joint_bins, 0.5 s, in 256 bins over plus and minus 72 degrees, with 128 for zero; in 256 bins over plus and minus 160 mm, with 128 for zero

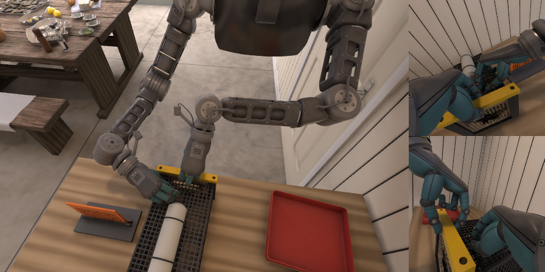R joints 21 25 -2 82 83 -76 -39, 576 -221 129, -6 56 -83, 70 62 37, 5, tips 17 40 123, 24 61 125, 6 59 126, -10 40 66. L joints 63 -2 -80 83 28 -81 85, 520 -185 156, -1 -19 -98, -100 -1 2, 16, tips 15 -33 124, 24 -63 125, 5 -64 125, -10 -41 61. Torso joints 435. Base. Camera 802 -76 728, -60 -11 -79, -16 99 -1

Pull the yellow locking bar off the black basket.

128 128 128 128 128 128 128 111 126 122 127 128 128 128 128 130 127 128 128 128 130 128 131 130 130 124 127 3 128 128 128 128 128 128 128 128 128 128 127 125 128 128 128 128
